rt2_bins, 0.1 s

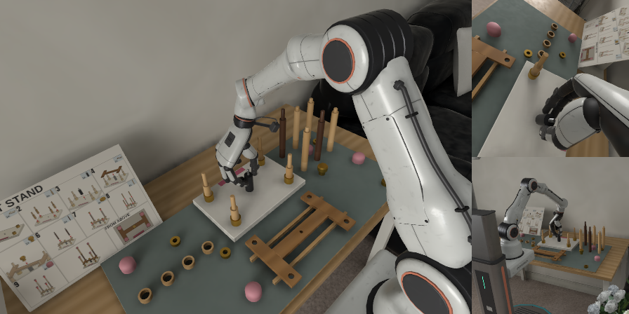R 624 -80 107, -6 -32 -95, 19 93 -33, 25, tips 21 43 177, 34 88 178, 9 90 179, -14 57 92, -30 55 83. Base. Camera 84 351 781, 62 -45 -65, -65 -76 -9

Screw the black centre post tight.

0 128 127 128 128 128 106 236 128 128 128 128 128 128 128 128 128 128 128 126 128 129 126 128 128 128
